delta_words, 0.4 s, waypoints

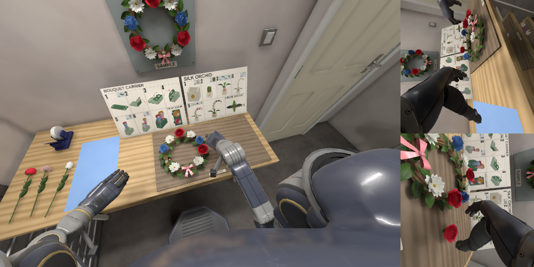R 89 591 345, 36 84 41, -77 2 64, 74, tips 15 2 124, 24 91 125, 6 91 125, -10 40 66, -22 39 59. L -357 573 135, -40 73 56, -75 9 -66, 96, tips 15 12 123, 21 -106 124, 4 -106 125, -13 -107 122, -28 -104 102. Base. Head -15 55. Camera 708, 0 82 57, 100 0 0

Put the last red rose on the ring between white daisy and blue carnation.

R right 39 down 25 away 26 tipaway 2 tipright 1 open 1t500501500i500500500m500500500r500500500l500500500 L right 0 B500500500
